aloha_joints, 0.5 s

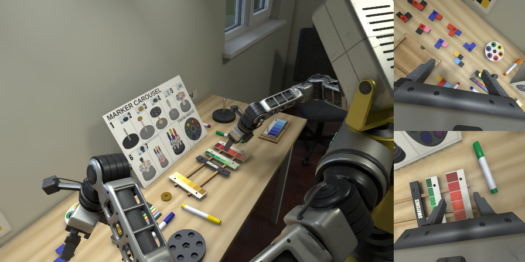R joints 72 47 -88 111 -132 76 76, 490 -186 50, 45 -5 -89, -12 -99 0, 65. L joints 52 70 -31 99 -122 94 45, 491 478 222, 43 25 -87, 50 -87 0, 110. Torso joints 364. Base. Camera 46 621 732, 51 -66 -56, -80 -60 -3
[0.915, 1.229, -0.533, 1.731, -2.125, 1.643, 0.778, 1.00, 1.259, 0.816, -1.542, 1.939, -2.304, 1.332, 1.331, 0.59, 0.364, 0.000, 0.000, 0.000]

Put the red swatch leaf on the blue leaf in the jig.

[0.914, 1.229, -0.533, 1.731, -2.124, 1.643, 0.778, 1.00, 1.217, 0.794, -1.559, 1.885, -2.348, 1.284, 1.330, 0.59, 0.364, 0.000, 0.000, 0.000]
